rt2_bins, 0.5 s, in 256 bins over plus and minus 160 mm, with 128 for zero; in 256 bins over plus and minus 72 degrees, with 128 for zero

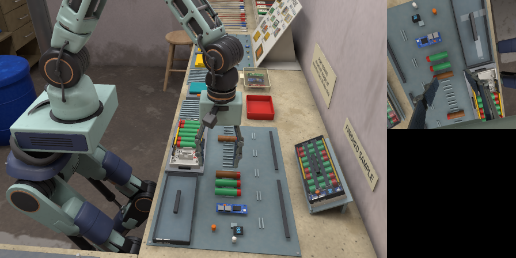R 444 -140 867, 0 0 -100, -100 2 0, 75. Camera 439 -811 1421, -7 82 -57, 100 8 -1

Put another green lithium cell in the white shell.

0 147 106 117 128 128 128 117
